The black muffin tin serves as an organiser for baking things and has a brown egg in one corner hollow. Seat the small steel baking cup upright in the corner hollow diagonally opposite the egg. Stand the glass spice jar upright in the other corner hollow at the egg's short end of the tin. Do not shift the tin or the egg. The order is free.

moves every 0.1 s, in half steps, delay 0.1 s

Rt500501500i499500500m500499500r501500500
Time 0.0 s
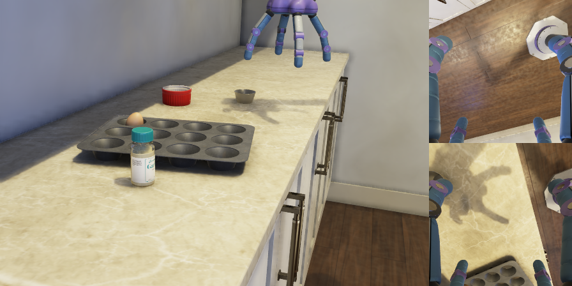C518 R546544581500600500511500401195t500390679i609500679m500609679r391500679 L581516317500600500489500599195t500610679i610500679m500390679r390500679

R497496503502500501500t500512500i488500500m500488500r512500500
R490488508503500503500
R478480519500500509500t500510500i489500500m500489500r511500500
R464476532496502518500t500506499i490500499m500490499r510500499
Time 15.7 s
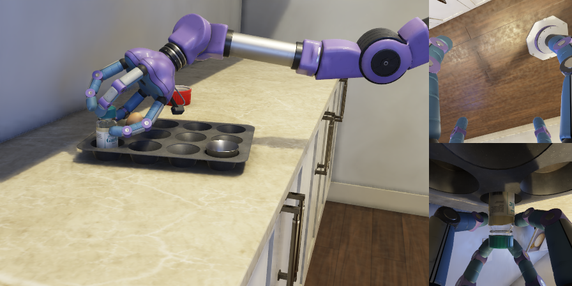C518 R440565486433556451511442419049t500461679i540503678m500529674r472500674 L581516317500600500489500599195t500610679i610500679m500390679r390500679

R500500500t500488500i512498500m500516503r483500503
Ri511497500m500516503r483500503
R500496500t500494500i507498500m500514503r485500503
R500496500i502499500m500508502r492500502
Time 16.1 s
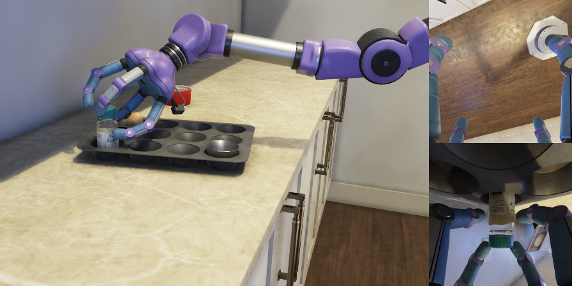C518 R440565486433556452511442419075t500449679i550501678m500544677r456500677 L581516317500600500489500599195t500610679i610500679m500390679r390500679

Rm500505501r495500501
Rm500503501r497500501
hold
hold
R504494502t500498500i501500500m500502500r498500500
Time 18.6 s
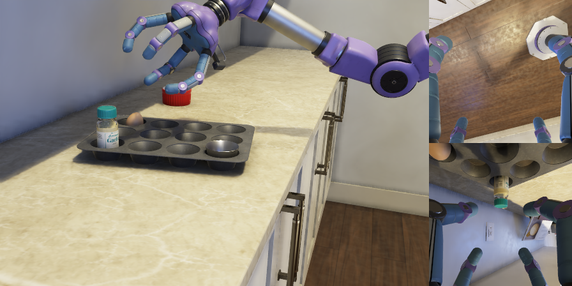C518 R462542502433556452511442419106t500438679i563500678m500563679r437500679 L581516317500600500489500599195t500610679i610500679m500390679r390500679

done
